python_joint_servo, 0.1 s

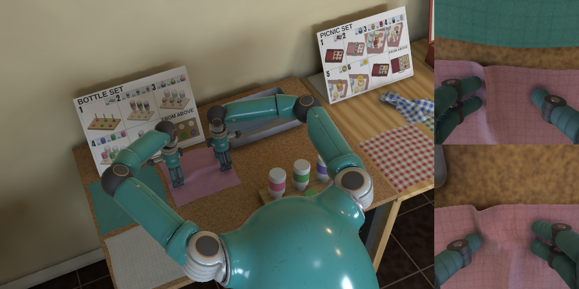R joints 119 40 -87 79 -82 81 67, 562 -32 17, -1 -1 -100, -100 5 1, 51, tips 0 -35 146, 12 34 147, -12 32 146. L joints 124 55 -99 86 -74 73 49, 575 148 17, -1 0 -100, 100 -7 -1, 51, tips 0 35 146, 12 -34 146, -12 -34 147. Torso joints 372. Base. Camera -560 433 1405, 63 -26 -73, -43 -90 -6
right.servo_j([2.080, 0.697, -1.515, 1.376, -1.423, 1.420, 1.166])
right.gripper.move(0.051)
right.move_thumb(0.000, -0.035, 0.146)
right.move_index(0.012, 0.034, 0.147)
right.move_middle(-0.012, 0.032, 0.146)
left.servo_j([2.157, 0.968, -1.735, 1.493, -1.299, 1.279, 0.849])
left.gripper.move(0.051)
left.move_thumb(0.000, 0.035, 0.146)
left.move_index(0.012, -0.034, 0.146)
left.move_middle(-0.012, -0.034, 0.147)
torso.move(0.372)
base.move(0.000, 0.000, 0.000)

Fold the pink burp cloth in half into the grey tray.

right.servo_j([2.075, 0.694, -1.518, 1.372, -1.426, 1.416, 1.163])
right.gripper.move(0.034)
right.move_thumb(0.000, -0.030, 0.146)
right.move_index(0.012, 0.030, 0.146)
right.move_middle(-0.012, 0.028, 0.146)
left.servo_j([2.151, 0.965, -1.738, 1.490, -1.303, 1.272, 0.849])
left.gripper.move(0.036)
left.move_thumb(0.000, 0.030, 0.146)
left.move_index(0.012, -0.029, 0.146)
left.move_middle(-0.012, -0.030, 0.146)
